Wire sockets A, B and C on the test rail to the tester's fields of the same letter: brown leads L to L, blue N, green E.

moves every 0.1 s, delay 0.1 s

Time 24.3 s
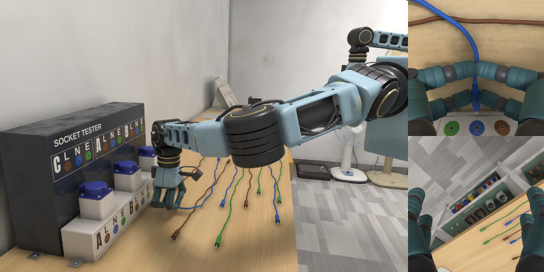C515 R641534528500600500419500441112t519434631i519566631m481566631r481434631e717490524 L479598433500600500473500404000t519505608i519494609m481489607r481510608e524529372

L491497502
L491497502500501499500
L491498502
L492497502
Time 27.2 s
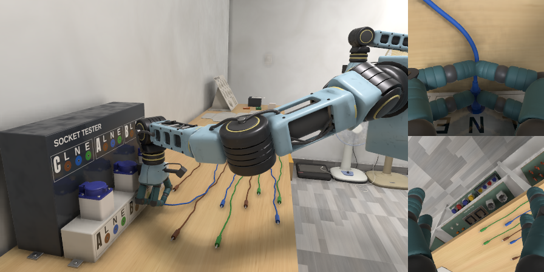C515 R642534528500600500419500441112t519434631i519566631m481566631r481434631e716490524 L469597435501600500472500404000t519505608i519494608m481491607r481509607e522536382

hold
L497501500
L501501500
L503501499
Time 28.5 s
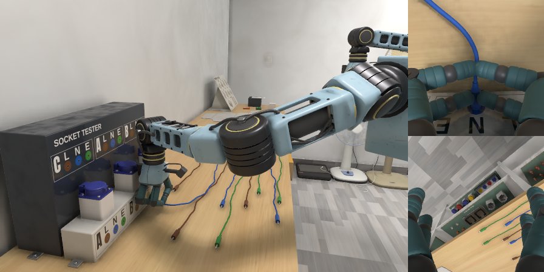C515 R641534528500600500419500441112t519434631i519566631m481566631r481434631e716490524 L469597435501600500472500404000t519505608i519494608m481491607r481509607e522536381

L504491499t500506499i500497497m500499498r500501498
L507481498500498499500t500517501i500484501m500488502r500513502
L515473496500486499500t500518502i500481501m500485502r500515502
L522472493500472500500i500484502r500514503
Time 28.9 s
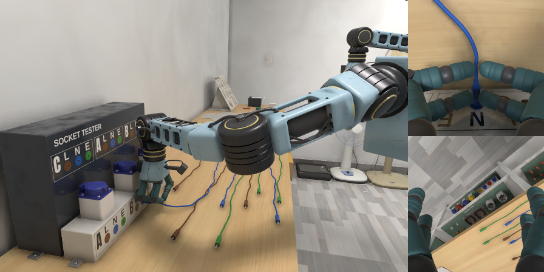C515 R641534529501600500419500441112t519434631i519566631m481566631r481434631e717490524 L470594435501600500474500403010t519515608i519488608m481487607r481514607e522534380

L525478489499462500500t500505501i500492501m500493502r500507502
L524486485500457499500m500498501r500502501
L521492481500456499500
L518495478500455499500
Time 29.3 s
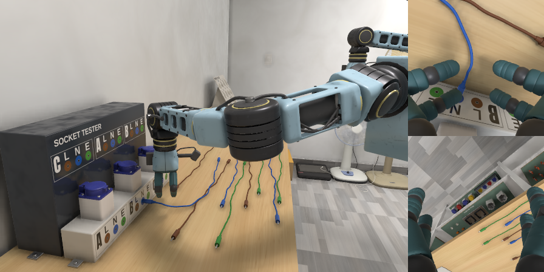C515 R641534528500600500419500441112t519434631i519566631m481566631r481434631e717490524 L478587431500600500518500402031t519523609i519477609m481477609r481523609e523526371

L515496476500455499500
L513497475501455499500
L512498474501455499500e511456490
L512499472500455499500e512462492
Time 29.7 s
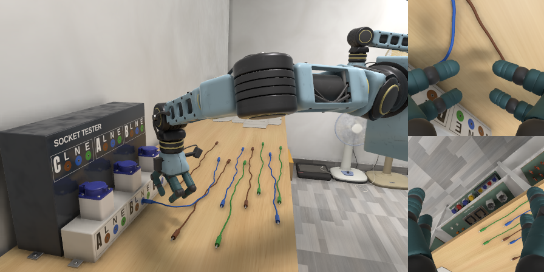C515 R641534528500600500419500441112t519434631i519566631m481566631r481434631e717490524 L483586423501600501567500425031t519523609i519476609m481477609r481523609e526508365

L511499470500458499500
L510499471500463499500
L507498479500475500500
hold
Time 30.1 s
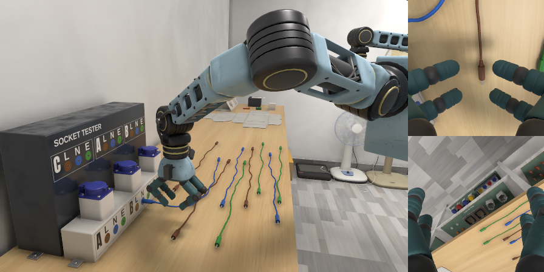C515 R641534528500600500419500441112t519434631i519566631m481566631r481434631e717490524 L486586413501600501594500466031t519523609i519476609m481477609r481523609e530495363

hold
L501500499
hold
L501501499t500495500i500505500m500505500r500495500
L502509500500501500500
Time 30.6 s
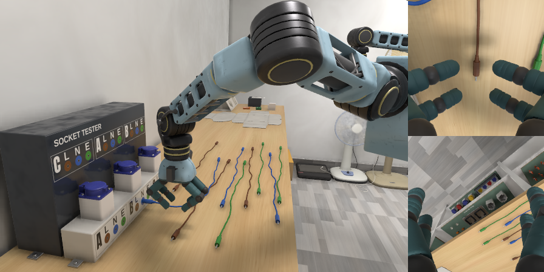C515 R641534528500600500419500441112t519434631i519566631m481566631r481434631e716490524 L487586412501600501596500472031t519523609i519476609m481477609r481523609e531493362

L502519500501502500500t500495500i500505500m500505500r500495500
L502528501501503500500t500499499i500501499m500501499r500499499
L502532501t500496498i500506497m500506497r500494497
L502530500500502500500t500499500i500501500m500501500r500499500
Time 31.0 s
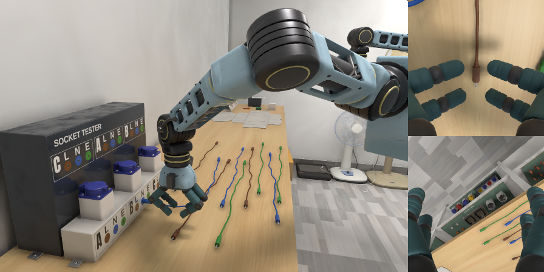C515 R641534528500600500419500441112t519434631i519566631m481566631r481434631e717490524 L487591412501600502595499470021t519518609i519481609m481482609r481518609e530496362

L502526500t500496498i500506497m500506497r500494497
L502520500t500493496i500510494m500510494r500490494
L501515500t500500501i500500501m500499501r500501501
L501508500
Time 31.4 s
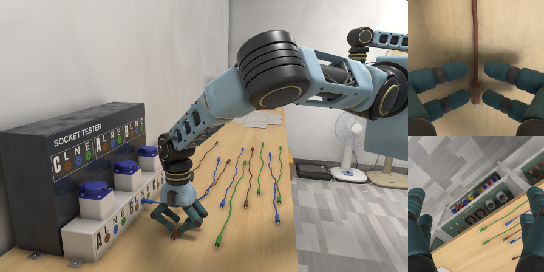C515 R641534528500600500419500441112t519434631i519566631m481566631r481434631e717490524 L487601412502600502595499469012t519514607i519486606m481487606r481513606e528503363

hold
Lm500496503r500504503
Lt500502501
Lt500502501m500497503r500503503
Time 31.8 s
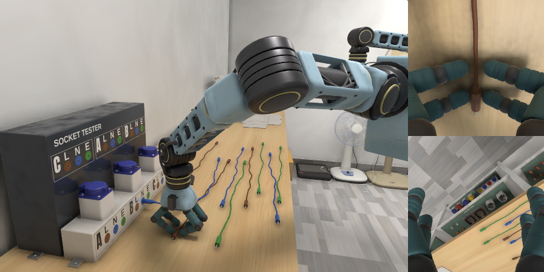C515 R641534528500600500419500441112t519434631i519566631m481566631r481434631e717490524 L487603412501600502595499469014t519515608i519485608m481485608r481515608e527504364

Lt500496501i500504501m500503502r500497502
L501502499r500496501
Lt500495500i500505500m500504501
Lt500495500i500505500m500504501r500495501
Lt500495500i500505500m500499501r500501501
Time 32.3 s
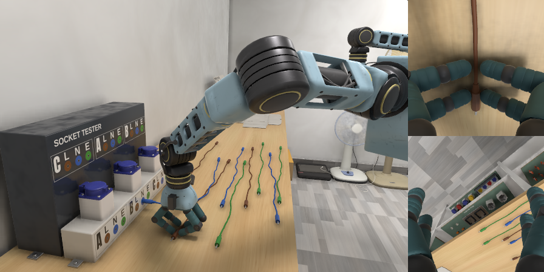C515 R641534528500600500419500441112t519434631i519566631m481566631r481434631e716490524 L487603412501600501595500468007t519511609i519488609m481488608r481512609e527504364

Lt500495500i500505500
Lt500495500i500505500
Lt500495500i500505500
Lt500495500i500505500
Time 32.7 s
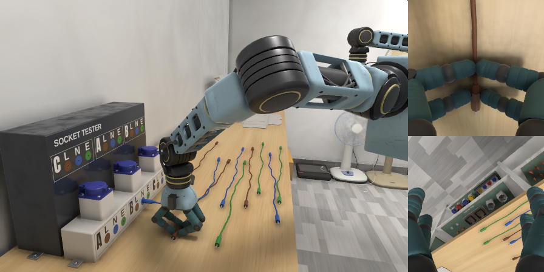C515 R641534528500600500419500441112t519434631i519566631m481566631r481434631e716490524 L487603412501600502595500468000t519506609i519492609m481487609r481512609e527504364

Lt500498498i500504498m500503499r500497499
Lt500494495i500509493m500510494r500490494
Lt500491492i500514488m500514490r500486490
L501502499t500490492i500515488m500514490r500486490
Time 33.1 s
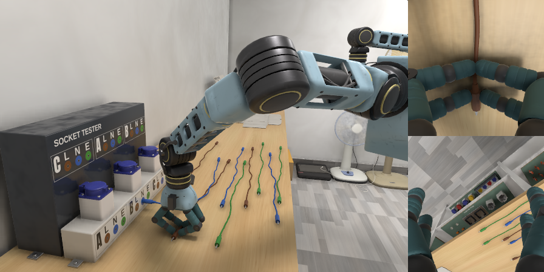C515 R641534528500600500419500441112t519434631i519566631m481566631r481434631e716490524 L487603412501600502595500469000t519506609i519493609m481489608r481511608e527504364

hold
Lt500491493i500514489
Lr500488491
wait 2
L500491500
